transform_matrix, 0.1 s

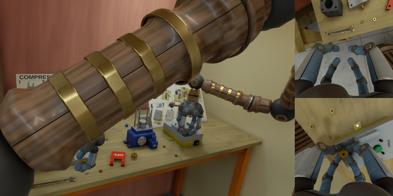R 575 -333 86, 0 1 -100, 12 -99 -1, 23, tips 0 -22 177, 21 0 178, 0 20 177, -21 0 177. L 531 347 164, 40 9 -91, 27 -96 2, 43, tips 0 31 178, 31 0 179, 0 -31 179, -31 0 179. Camera -85 634 601, 69 -66 -29, -66 -74 11
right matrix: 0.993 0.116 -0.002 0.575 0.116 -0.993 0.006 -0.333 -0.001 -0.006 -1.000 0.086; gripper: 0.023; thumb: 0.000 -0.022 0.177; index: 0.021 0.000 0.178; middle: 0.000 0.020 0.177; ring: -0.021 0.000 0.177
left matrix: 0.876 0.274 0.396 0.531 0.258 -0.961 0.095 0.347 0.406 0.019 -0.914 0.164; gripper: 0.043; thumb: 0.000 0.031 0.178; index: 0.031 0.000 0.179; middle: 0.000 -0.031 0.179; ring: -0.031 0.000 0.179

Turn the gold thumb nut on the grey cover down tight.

right matrix: 0.938 -0.348 0.005 0.574 -0.348 -0.938 -0.006 -0.333 0.007 0.004 -1.000 0.087; gripper: 0.010; thumb: 0.000 -0.022 0.176; index: 0.022 0.000 0.178; middle: 0.000 0.021 0.177; ring: -0.021 0.001 0.177
left matrix: 0.876 0.274 0.396 0.531 0.258 -0.961 0.094 0.347 0.406 0.020 -0.914 0.164; thumb: 0.000 0.031 0.179; index: 0.032 0.000 0.179; middle: 0.000 -0.032 0.179
